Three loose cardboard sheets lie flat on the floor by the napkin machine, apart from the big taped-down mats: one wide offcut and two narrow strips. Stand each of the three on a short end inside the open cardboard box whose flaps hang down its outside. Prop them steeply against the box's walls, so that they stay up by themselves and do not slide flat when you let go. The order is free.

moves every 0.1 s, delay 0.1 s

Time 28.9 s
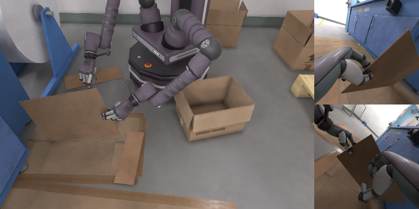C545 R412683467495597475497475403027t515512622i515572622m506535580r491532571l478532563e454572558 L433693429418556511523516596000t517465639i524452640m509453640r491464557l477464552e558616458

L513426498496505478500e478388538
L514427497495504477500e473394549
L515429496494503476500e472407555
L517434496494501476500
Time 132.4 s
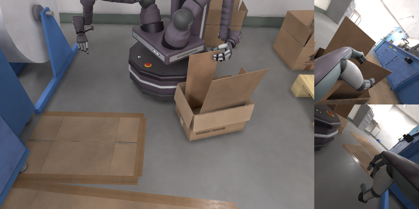C545 R370708590509595469533468411027t515511622i515572622m506535580r491532571l478532563e404600588 L578663517408518466466506594036t515484639i524433640m506433641r491467568l478468561e595574584

L498500511r500500501
L500497509r500500501e500497497
L504493507499501500500e500493493
L509486506
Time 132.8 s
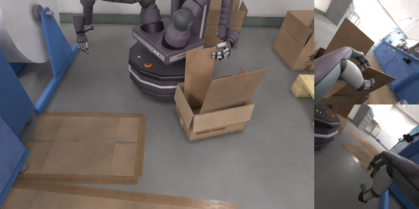C545 R370708590509595469533468411027t515511622i515572622m506535580r491532571l478532563e404600588 L578662521408517465466508594036t515484639i524433640m506433641r491468570l478468562e595573584

L515478506e490485495
L521471507500500500500e486482495
L526467507
L529465507
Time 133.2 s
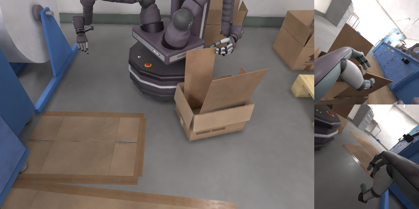C545 R370708590509595469533468411027t515511622i515572622m506535580r491532571l478532563e404600588 L583655523408517466467508594036t515484639i524433640m506433641r491468570l478468562e592569582

L531464506
L531464506e490486493
L529465506e490489497
L524472505
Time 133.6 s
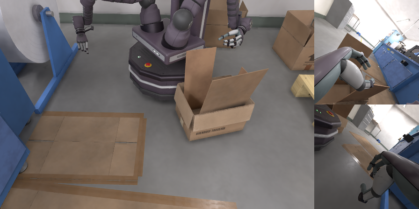C545 R370708590509595469533468411027t515511622i515572622m506535580r491532571l478532563e404600588 L593643525408518466467508594036t515484639i524433640m506433641r491468570l478468562e588563578

L517480504
L510489502
L504495501
hold
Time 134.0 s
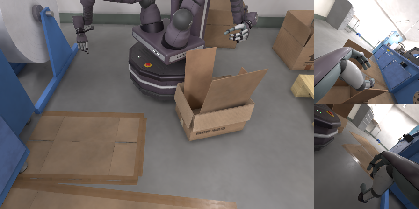C545 R370708590509595469533468411027t515511622i515572622m506535580r491532571l478532563e404600588 L599637526408517466467508594036t515484639i524433640m506433641r491468570l478468562e586561577

hold
hold
hold
hold
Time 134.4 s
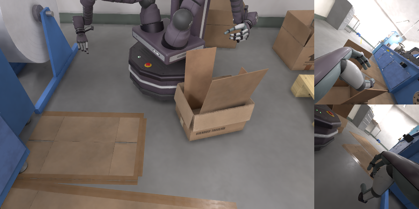C545 R370708590509595469533468411027t515511622i515572622m506535580r491532571l478532563e404600588 L599637526408517466467508594036t515484639i524433640m506433641r491468570l478468562e586561577

hold
hold
hold
hold
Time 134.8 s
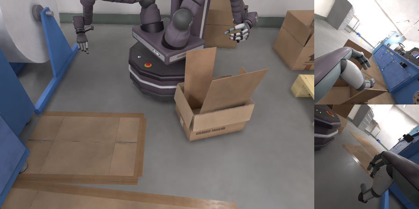C545 R370708590509595469533468411027t515511622i515572622m506535580r491532571l478532563e404600588 L599637526408517466467508594036t515484639i524433640m506433641r491468570l478468562e586561577

done
